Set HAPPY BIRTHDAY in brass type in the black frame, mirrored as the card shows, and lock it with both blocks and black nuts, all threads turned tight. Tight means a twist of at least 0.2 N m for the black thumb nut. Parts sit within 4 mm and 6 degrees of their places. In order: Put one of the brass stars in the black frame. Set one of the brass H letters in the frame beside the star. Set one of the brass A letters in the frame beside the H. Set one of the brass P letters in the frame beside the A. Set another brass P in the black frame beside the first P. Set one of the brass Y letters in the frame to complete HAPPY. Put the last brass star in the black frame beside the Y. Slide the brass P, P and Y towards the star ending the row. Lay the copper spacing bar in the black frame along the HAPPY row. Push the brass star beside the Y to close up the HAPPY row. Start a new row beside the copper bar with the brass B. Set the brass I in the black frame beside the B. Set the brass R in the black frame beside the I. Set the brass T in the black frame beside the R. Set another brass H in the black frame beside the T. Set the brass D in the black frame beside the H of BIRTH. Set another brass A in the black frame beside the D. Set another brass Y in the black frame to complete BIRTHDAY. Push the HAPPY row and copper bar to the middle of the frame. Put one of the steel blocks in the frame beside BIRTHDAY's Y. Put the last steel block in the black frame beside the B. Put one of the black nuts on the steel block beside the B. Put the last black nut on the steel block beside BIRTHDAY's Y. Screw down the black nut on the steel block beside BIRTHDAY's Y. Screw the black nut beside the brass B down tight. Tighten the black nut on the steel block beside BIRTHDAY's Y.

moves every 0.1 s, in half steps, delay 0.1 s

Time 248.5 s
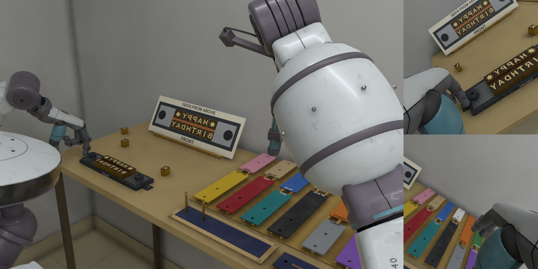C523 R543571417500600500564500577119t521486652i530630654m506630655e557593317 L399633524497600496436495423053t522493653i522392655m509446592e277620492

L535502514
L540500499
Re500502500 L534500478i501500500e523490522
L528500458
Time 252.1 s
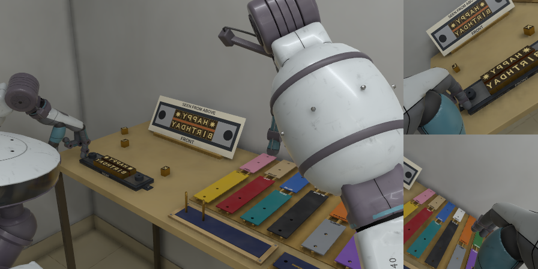C523 R542571417500600500564500577119t521486652i530630654m506630655e557593318 L399633524497600497435496424048t521492653i522401655m509446592e277620492

L538500518i499491500
L539500501e533492533
L532500479i502496500e524490520
Re498498499 L528500458i502494500e513492510
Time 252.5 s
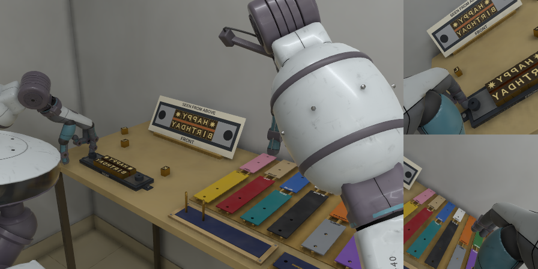C523 R542570418500600500564500577119t521486652i530630654m506630655e556592318 L404634526496600497438495421051t522492653i520395655m509446592e283619498

L516500446
L504498444
L492496456i505507501
L479496475i506517503
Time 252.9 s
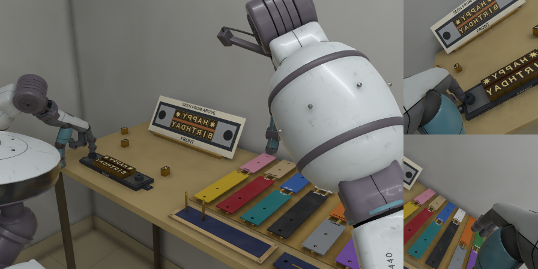C523 R543571417500600499564500577119t521486652i530630654m506630655e556593317 L403634520496600497441495419065t521492653i517368650m509446592e281619496

L474496499i507529505
L478496514i508535505
L489498510i507532503
hold
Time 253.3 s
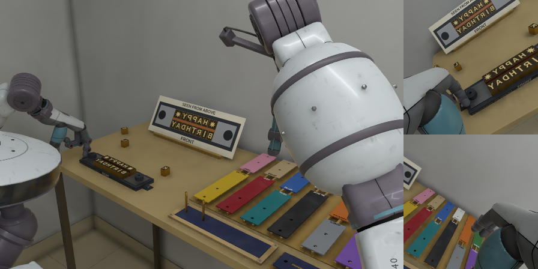C523 R543571416500600500564500577119t521486652i530630654m506630655e556593317 L399633522496600497437495422050t521493653i524397654m509446592e277620493

Li498495501
Li497488501
L500498500i497486500
L497492501i498492499
